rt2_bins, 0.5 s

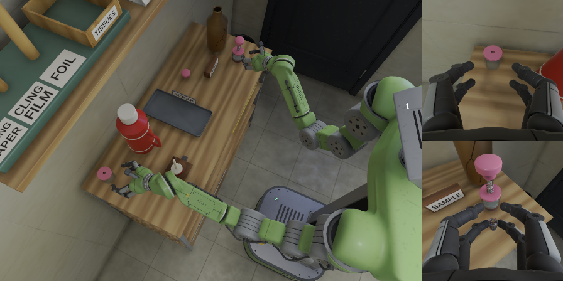R 563 -497 896, 68 -43 -60, -53 -85 1, 27, tips 18 -21 147, 18 21 146, -18 15 147, -18 -13 147. L 772 242 909, 82 10 -56, 11 -99 0, 67, tips 18 42 147, 18 -41 147, -18 -42 147, -18 42 147. Base. Camera 343 388 1954, 17 -37 -91, -90 -43 1

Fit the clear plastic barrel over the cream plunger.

0 128 128 128 128 128 128 201 128 128 128 128 128 128 128 128 128 128 128 128 165 132 104 128 128 128 118 128 128 128 128 128 128 128 128 128 128 128 128 128 128 128
